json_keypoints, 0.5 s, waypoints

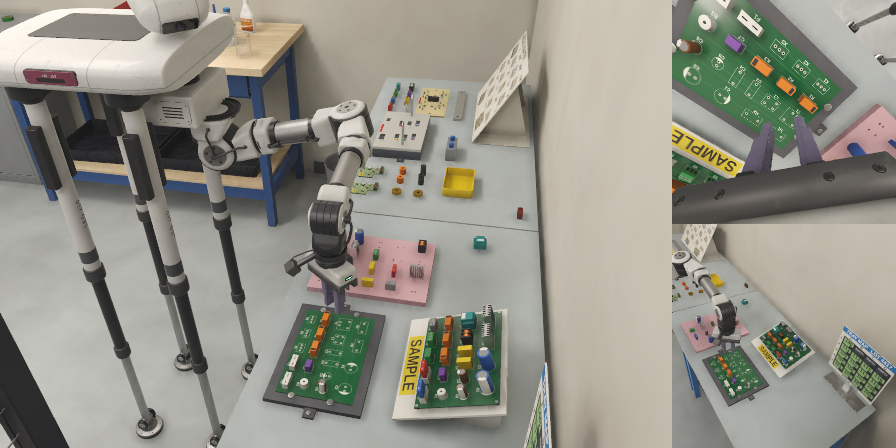R 627 -353 85, 2 0 -100, -79 62 -2, 26. Base. Camera 885 -1240 952, -22 78 -58, 97 24 -4
{"arm": {"points": [624.5, -352.9, 205.4, 644.7, -367.4, 85.8, 608.6, -339.2, 85.1]}, "base": [0.0, 0.0, 0.000]}

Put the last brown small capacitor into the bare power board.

{"arm": {"points": [616.9, -191.4, 195.5, 623.0, -213.0, 75.4, 611.6, -168.6, 75.6]}, "base": [0.1, -0.3, -0.001]}
